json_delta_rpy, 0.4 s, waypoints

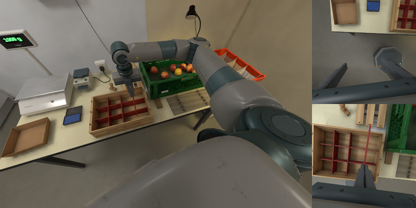R 551 -108 206, 6 -2 -100, -23 -97 0, 3. L 354 453 348, 0 0 -100, 0 -100 0, 128. Base. Head -29 54. Camera 119 -33 680, 51 -28 -81, -48 -88 0

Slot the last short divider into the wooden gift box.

{"right": {"position": {"x": 8.8, "y": 4.5, "z": -84.5}, "rotation": {"roll": 1.0, "pitch": 3.1, "yaw": 1.5}, "grip": 0.00}, "left": {"position": {"x": -0.3, "y": -0.2, "z": 0.0}}}
